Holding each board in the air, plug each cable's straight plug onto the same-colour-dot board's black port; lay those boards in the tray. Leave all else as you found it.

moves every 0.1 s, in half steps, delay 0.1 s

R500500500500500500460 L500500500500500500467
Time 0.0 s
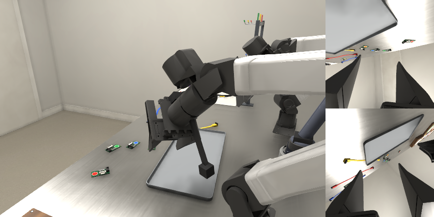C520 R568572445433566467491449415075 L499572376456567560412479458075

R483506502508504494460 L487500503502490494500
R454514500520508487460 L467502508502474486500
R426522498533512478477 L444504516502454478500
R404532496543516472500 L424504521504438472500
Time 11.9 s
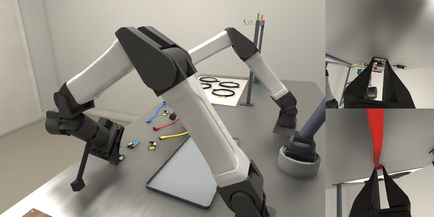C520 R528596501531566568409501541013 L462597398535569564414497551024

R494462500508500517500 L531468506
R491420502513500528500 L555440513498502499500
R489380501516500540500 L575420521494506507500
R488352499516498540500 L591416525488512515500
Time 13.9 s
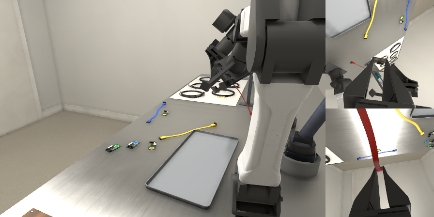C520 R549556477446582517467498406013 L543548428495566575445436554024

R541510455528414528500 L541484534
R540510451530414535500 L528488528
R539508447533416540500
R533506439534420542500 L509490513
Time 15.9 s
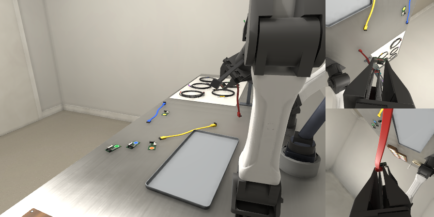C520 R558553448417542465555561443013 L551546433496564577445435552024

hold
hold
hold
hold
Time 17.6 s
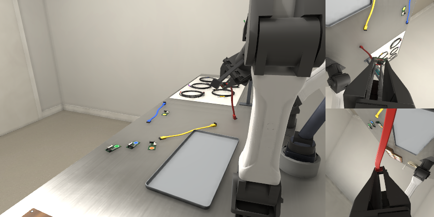C520 R553556447420544460560561448013 L551546433496564577445434552024

hold
hold
hold
hold
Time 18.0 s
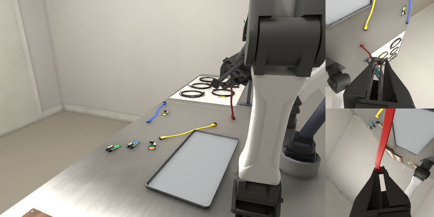C520 R553556447420544460560561448013 L551546433496564577445434552024

hold
hold
hold
hold
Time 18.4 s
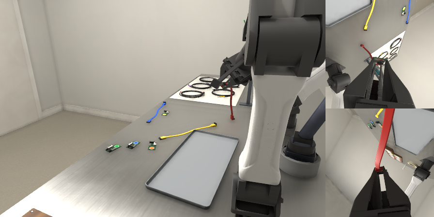C520 R553556447420544460560561448013 L551546433496564577445434552024

hold
hold
R492482498500500506500
R491480495
R489478495
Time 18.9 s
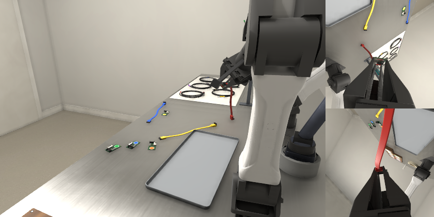C520 R553556447420544460560561449013 L551546433496564577445434552024

R488478491500498506500
R489480489
R489480489
hold
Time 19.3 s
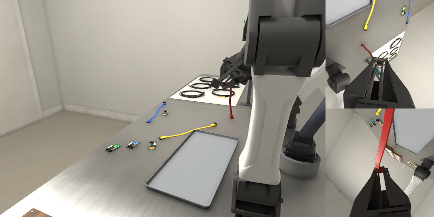C520 R552555446420544459560562450013 L551546433496564577445434552024

hold
hold
hold
hold
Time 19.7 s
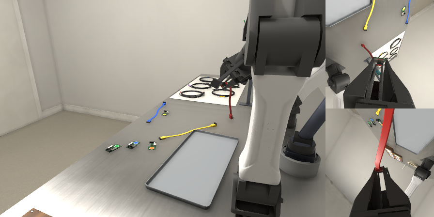C520 R552555445420544459560562450013 L551546433496564577445434552024

R491480494500498508500 L509488513507502498500
R487456472493488517500 L528480528513508491500
R479428447488476528500 L552470545521516483500
R477402425484464537500 L575458558529524477500
R476370404480452551500 L598444572538532469500
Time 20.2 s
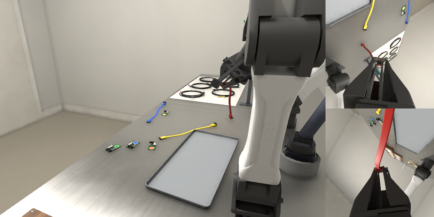C520 R551554445420543458560562450013 L551546433497563577445434552024

R479344387475442560500 L618430584544540462500
R481322371473434569500 L638418594551548458500
R485304359473426578500 L651408601554554455500
R489292352472422581500 L662402604559558452500
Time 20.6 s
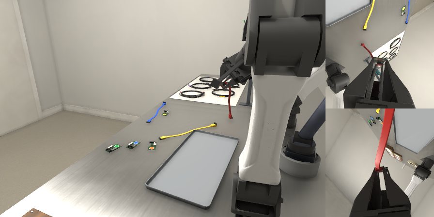C520 R551554443420542457560562449013 L551546434497563578445434551024

R491290352471420583500 L664400605
R492300361473426578500 L656404603556556453500
R485348396482446559500 L617430580542540466500
R480406436491470535500 L570460554527524478500
